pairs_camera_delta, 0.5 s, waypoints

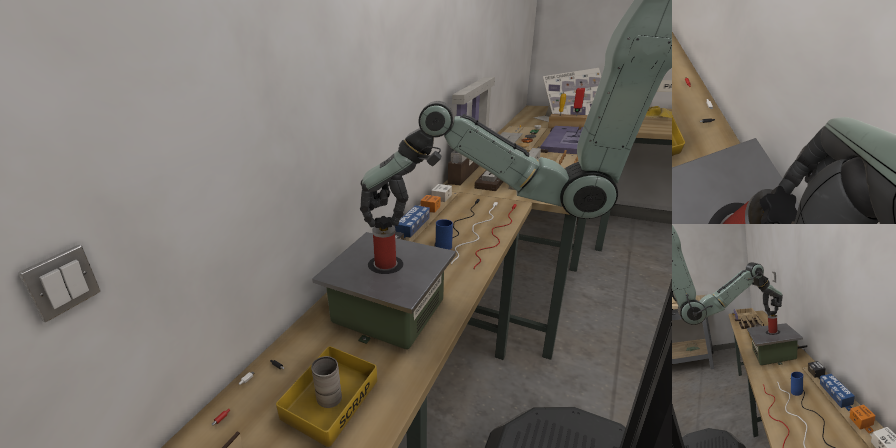R 114 -10 1014, 9 89 44, -99 3 15, 19, tips 17 30 148, 20 82 150, 8 53 76, -14 51 68. Camera 1507, -9 -89 -44

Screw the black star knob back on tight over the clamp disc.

position x=+0 y=+0 z=+0 rotation rx=+0.8 ry=+8.3 rz=+3.9 grip=-15 thumb thumb_x=+7 thumb_y=+33 thumb_z=-11 index index_x=+6 index_y=-38 index_z=-15 middle middle_x=+0 middle_y=+0 middle_z=+0 ring ring_x=+0 ring_y=+1 ring_z=+0
